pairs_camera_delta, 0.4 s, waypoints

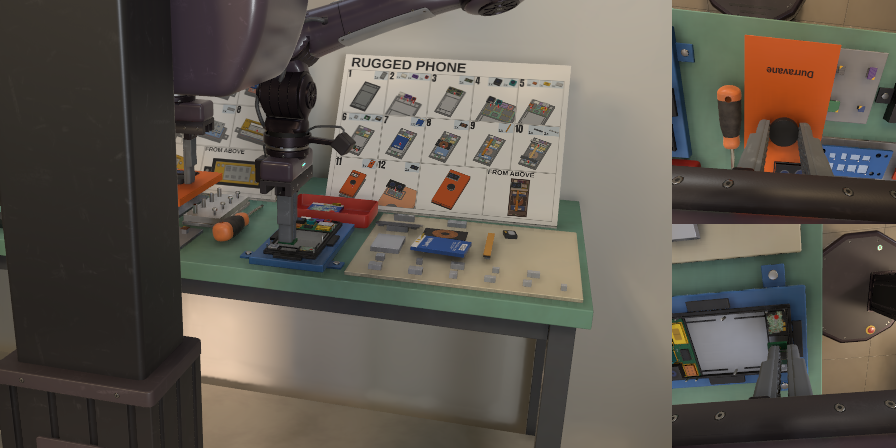R -73 13 1183, -2 95 31, -25 30 -92, 6. L -254 -79 1270, -2 95 32, -97 -10 22, 28. Base. Camera 1283, 2 -95 -31

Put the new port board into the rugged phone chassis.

R: position x=+1 y=+4 z=+1 grip=-6 | L: position x=+0 y=+0 z=+0 grip=-28 | base forward=+0 left=+0 turn_left=+0.0
